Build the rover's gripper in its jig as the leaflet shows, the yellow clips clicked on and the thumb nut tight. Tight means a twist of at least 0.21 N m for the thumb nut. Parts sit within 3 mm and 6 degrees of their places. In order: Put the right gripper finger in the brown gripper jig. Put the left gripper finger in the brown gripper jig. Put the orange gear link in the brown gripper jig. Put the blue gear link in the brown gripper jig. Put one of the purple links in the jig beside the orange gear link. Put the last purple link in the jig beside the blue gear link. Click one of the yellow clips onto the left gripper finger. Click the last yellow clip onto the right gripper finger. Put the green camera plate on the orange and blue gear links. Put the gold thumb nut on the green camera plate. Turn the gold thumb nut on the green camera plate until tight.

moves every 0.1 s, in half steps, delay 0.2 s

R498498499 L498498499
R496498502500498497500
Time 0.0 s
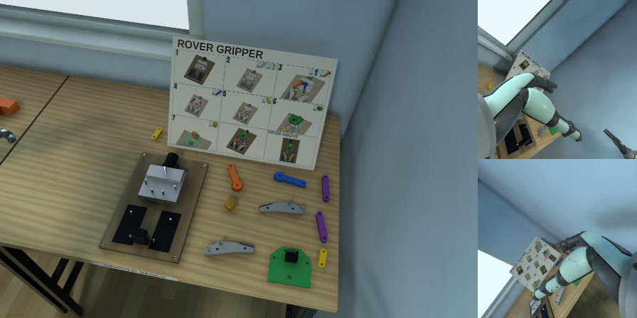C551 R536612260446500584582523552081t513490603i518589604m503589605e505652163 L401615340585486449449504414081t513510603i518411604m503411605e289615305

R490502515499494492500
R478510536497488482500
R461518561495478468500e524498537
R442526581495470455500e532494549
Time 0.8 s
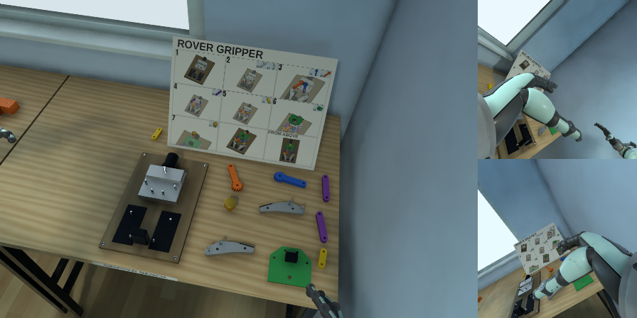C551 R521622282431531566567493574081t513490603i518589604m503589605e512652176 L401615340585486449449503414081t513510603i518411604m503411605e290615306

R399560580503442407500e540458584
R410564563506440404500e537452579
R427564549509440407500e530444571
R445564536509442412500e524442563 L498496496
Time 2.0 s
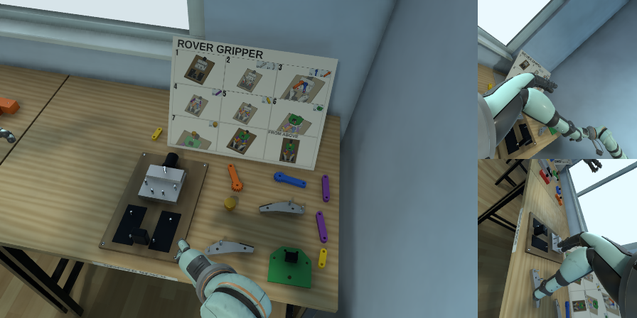C551 R491658310510594532429485568081t513490603i518589604m503589605e529625213 L400615340585486449449503414081t513510603i518411604m503411605e289615305

hold
hold
R500496497
R500494497
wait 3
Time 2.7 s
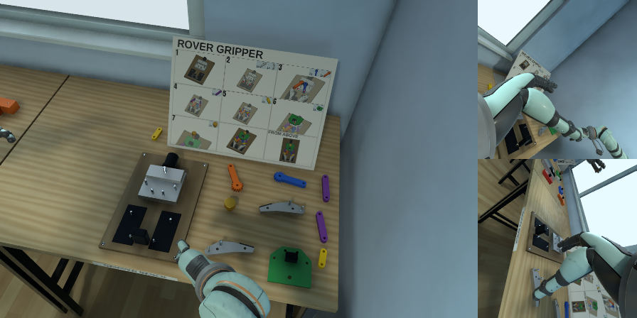C551 R491657310511594531428486568081t513490603i518589604m503589605e529624213 L400615340585486449449503414081t513510603i518411604m503411605e289615305

B505502499
B515507496
R500500503 B526513492
B537517489
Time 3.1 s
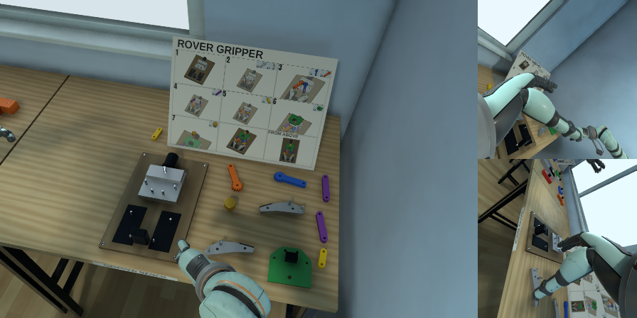C551 R491657310511594532428485568081t513490603i518589604m503589605e529624214 L401614340585486449449504414081t513510603i518411604m503411605e290615306

B545521487
B551524486
B555526485
B556526484
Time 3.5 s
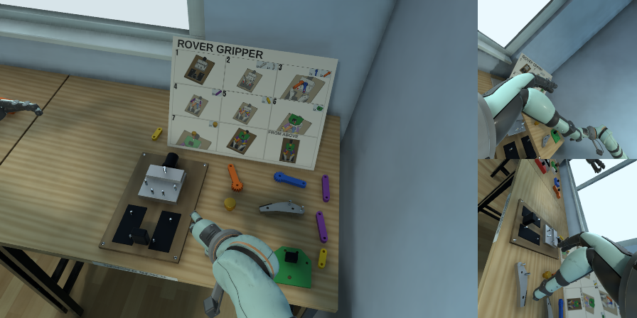C551 R496657327512594531431486571081t513490603i518589604m503589605e530625227 L407615360583486446446503416081t513510603i518411604m503411605e294615327

B553524485
B547522487
B540519489
B530514491
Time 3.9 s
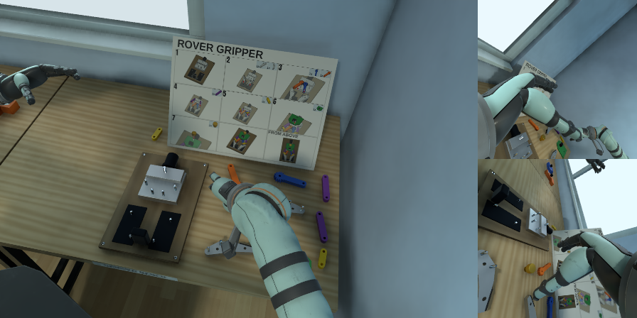C551 R504658349513594530434486574081t513490603i518589604m503589605e533624247 L416616387580485442442503419081t513510603i518411604m503411605e302615358

B519508494
hold
hold
hold
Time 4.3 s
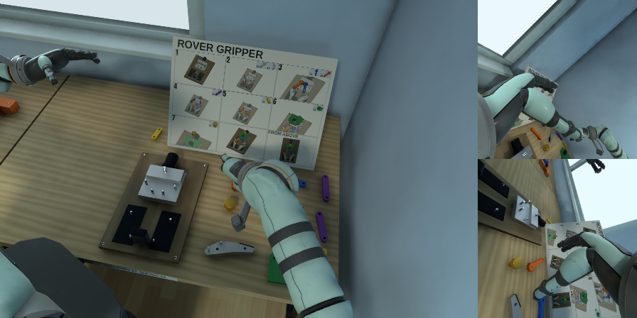C551 R508658359514594530436486575081t513490603i518589604m503589605e536624257 L422615399579485440440503420081t513510603i518411604m503411605e307615375

hold
hold
hold
hold
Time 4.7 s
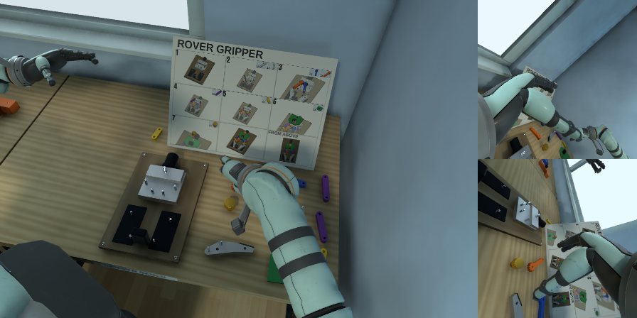C551 R508657357514594530436486575081t513490603i518589604m503589605e536624258 L421615397579486440440504420081t513510603i518411604m503411605e307615375

hold
hold
hold
E503502
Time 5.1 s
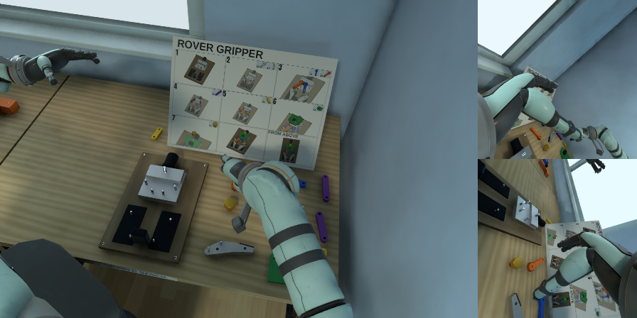C551 R508657358514594530436486575081t513490603i518589604m503589605e536624258 L421615398579486440440503420081t513510603i518411604m503411605e307615375

E520513
E544530
E563542
E562541
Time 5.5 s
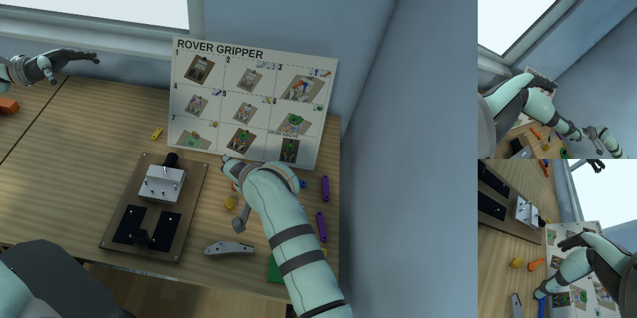C551 R508657358514594530436486575081t513490603i518589604m503589605e536624258 L421615398579486440440503420081t513510603i518411604m503411605e307615375

E542528
hold
hold
hold
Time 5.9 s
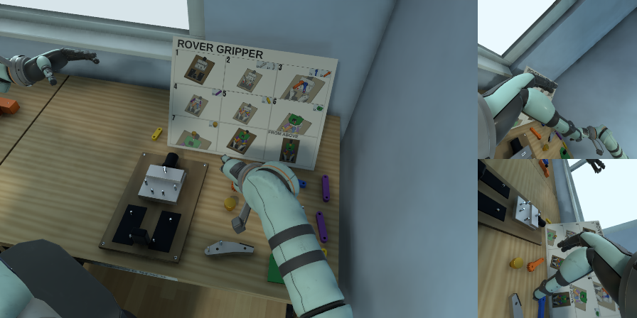C551 R508657358514594530436486575081t513490603i518589604m503589605e536624258 L421615398579486440440503420081t513510603i518411604m503411605e307615375

hold
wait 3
L500498500503498500500
L505500506507490502500
L511506517515482506500e507516505
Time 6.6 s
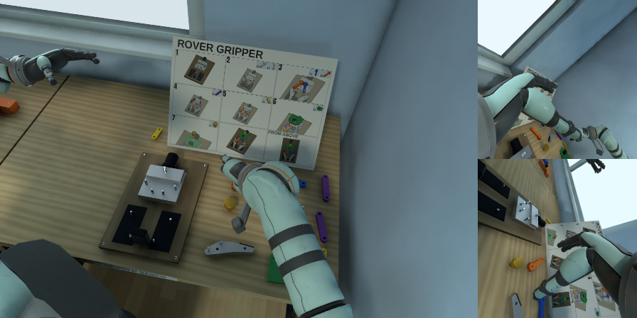C551 R508657358514594530436486575081t513490603i518589604m503589605e536624258 L421615398579486441440504420081t513510603i518411604m503411605e307615375

L515512524522476510500e507520505
L517520530526470515500e510530505
L519528531529468522500
L520540527531470534500
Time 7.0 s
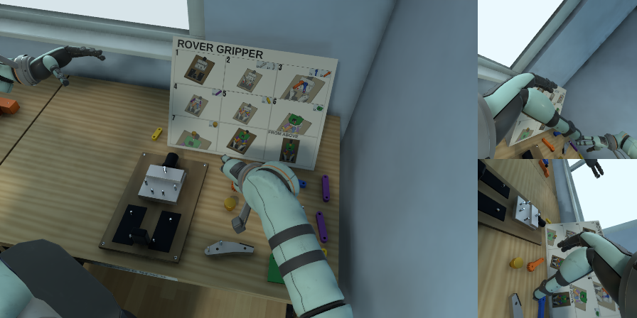C551 R508657358514594530436486575081t513490603i518589604m503589605e536624258 L425618403588497452452512413081t513510603i518411604m503410605e308618376

L517552520533474545500e521548506
L514562507535484554500e524554506
L509570489534498563500e528552508
L504572473535512567500e533550509
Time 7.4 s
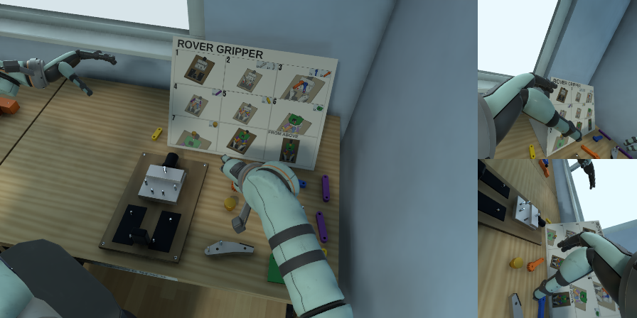C551 R508657358514594530436486575081t513490603i518589604m503589605e536624258 L429630409591532474466522409081t513510603i518411604m503410605e311628377

L496570459537528568500e536546509
L489564447537542568500e537544510
L479554441537552563500e542540509
L475542443536560556500e540534511
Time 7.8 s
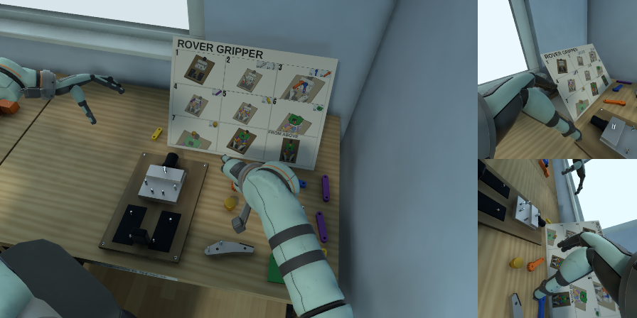C551 R508657358514594530436486575081t513490603i518589604m503589605e536624258 L428648403560577479442524422081t513510603i518411604m503410605e318640378

L475530448536562548500e540528511
L474522457534560540500e537524510
L476514468527554532500e532518510
L482508479519542523500e528512508
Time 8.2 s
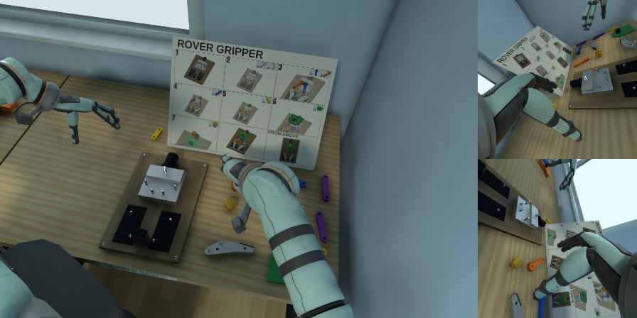C551 R508657358514594530436486575081t513490603i518589604m503589605e536624258 L422658391517598488408512462081t513510603i518411604m503410605e326648379

L488502486514530514500e518506506
L494500492509516508500e511504504
hold
hold
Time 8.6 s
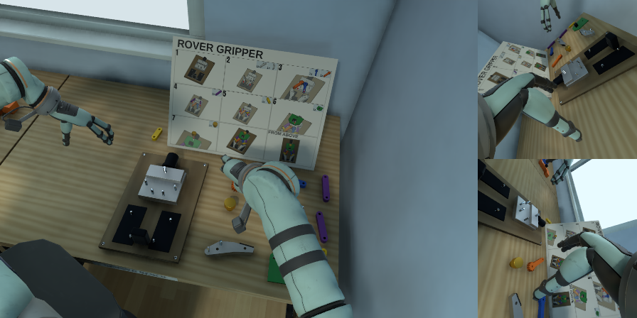C551 R508657358514594530436486575081t513490603i518589604m503589605e536624258 L418660387501600499400501491081t513510603i518411604m503410605e331652380

L497498500
hold
R502500499500502500500t500503501i500497501m500496500
R516510500501508502500t500509501i500491501m500491500
R533522501503518503500t500512501i500489501m500488500
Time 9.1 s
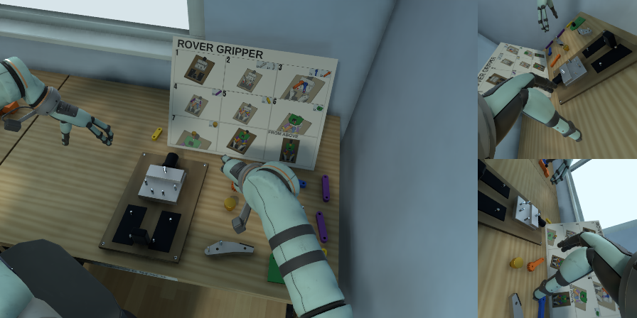C551 R508657358514594530436486575081t513490603i518589604m503589605e536624258 L418660387500600500400500492081t513510603i518411604m503410605e332652380

R547532503504530507500t500512500i500488500m500488500
R558540504505540509500t500511500i500490500m500488500
R566548504505546509500t500511500i500489500m500488500
R566548504505546509500t500504500i500499500m500499500
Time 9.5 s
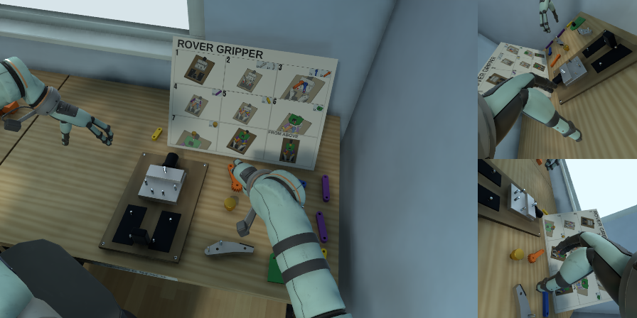C551 R515662358515594529447483583064t513501605i518577606m503578605e535627256 L418660387500600500400500492081t513510603i518411604m503410605e332652380

R559542505506542508500t500513499i500493500m500497500
R549534506505534506500t500502500i500497500m500497500
R537528503503524503500t500503500i500496500m500495500
R527518501501516502500t500505499i500496499m500498499
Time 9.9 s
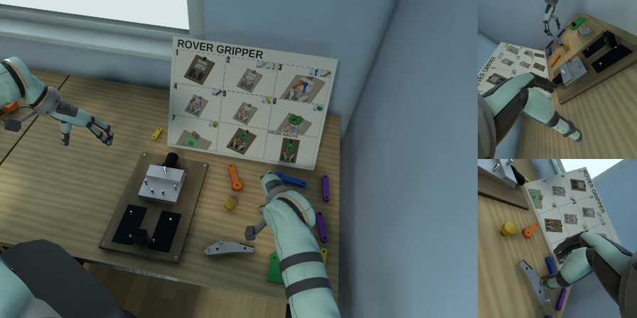C551 R529673360517595527479477595047t513511605i518570606m503570605e533634253 L418660387500600500400500492081t513510603i518411604m503410605e332652380

R513506500503508500500t501518497i500489498m500495499
Rt500499500i500499500m500499500
hold
hold
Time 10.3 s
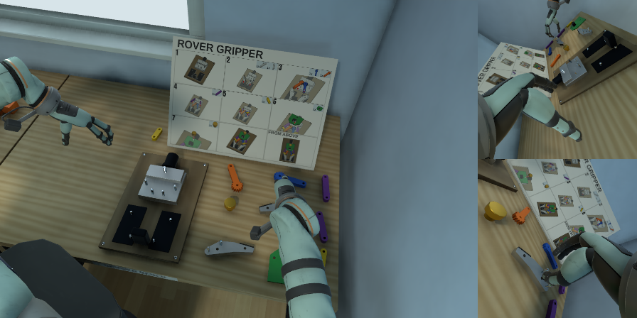C551 R535678360518595527491475596032t513519604i518562605m503565605e531638253 L418660387500600500400500492081t513510603i518411604m503410605e332652380

R499510508486500509500
R501522517473498518500
R502524521467496523500 L499498498
R501524520467496523500
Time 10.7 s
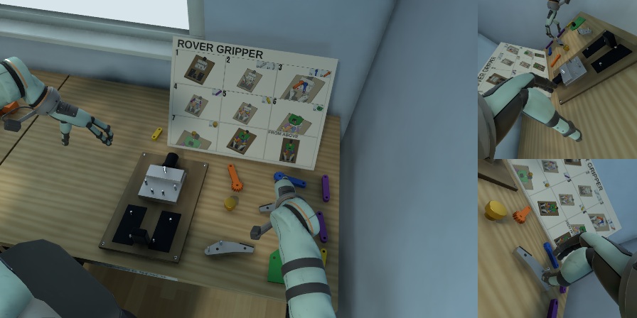C551 R535679361516596523492478597037t513514604i518564605m503565605e531638255 L418660387500600500400500492081t513510603i518411604m503410605e332652380

R500526513477498517500
R498528504489500509500
R499526498497500503500
R500524497
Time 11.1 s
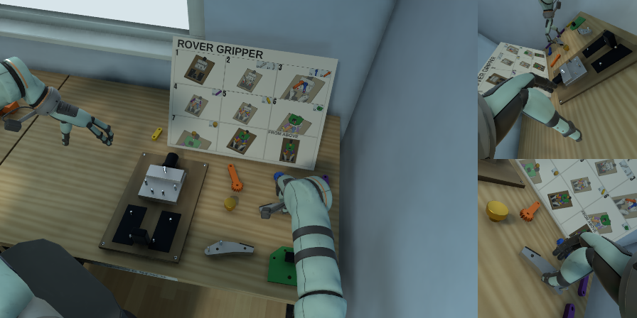C551 R536686365500600501492499600038t513514604i518564605m503565605e531635269 L418660387500600500400500492081t513510603i518411604m503410605e332652380

R500512497
R499502498
hold
hold
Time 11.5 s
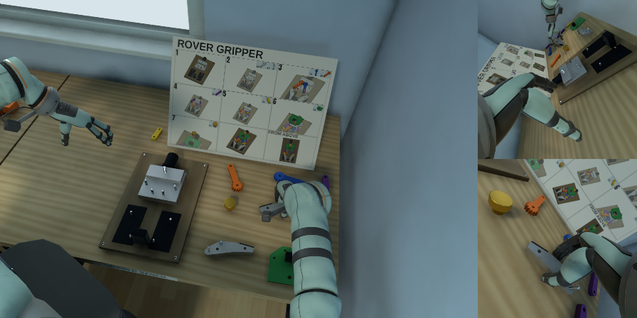C551 R536691364499600500491500600038t513514604i518564605m503565605e530638270 L418660387500600500400500492081t513510603i518411604m503410605e331652380

Rt500502500i500497500m500497500
Rt500508500i500491500m500492500
Rt500502500i500499500m500499500
Rt500507499i500496499m500498499
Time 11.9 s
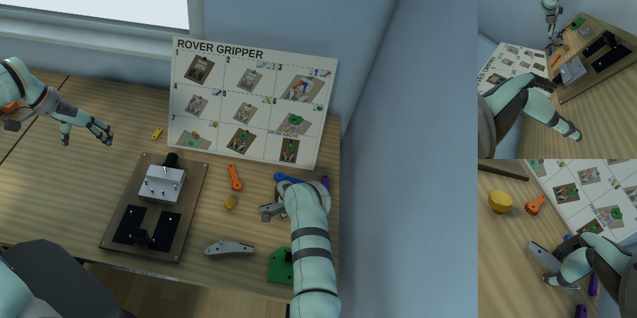C551 R535691365499600500491500600036t513515604i518563605m503563605e530638270 L418660387500600500400500492081t513510603i518411604m503410605e332652380

Rt500503500i500496500m500496500
Rt500504500m500496500
Rt500503500i500496500m500496500
Rt500501500i500498500m500501500
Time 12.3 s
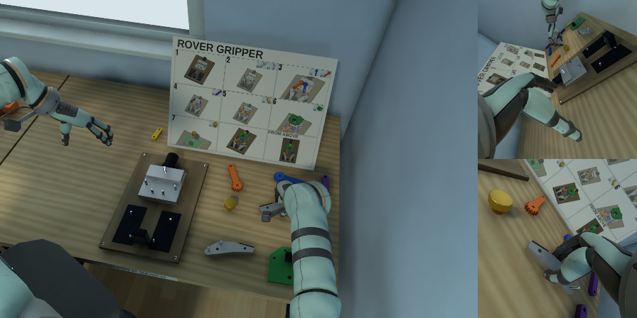C551 R535691365499600500491500600025t513520604i518557605m503559605e530638270 L418660387500600500400500492081t513510603i518411604m503410605e332652380

Rt500507498i500495498m500498499
Rt501513497i500491498m500496499
Rt501516496i499489497
Ri499490497m500496499
R497494497t502516496i499489497m500494499
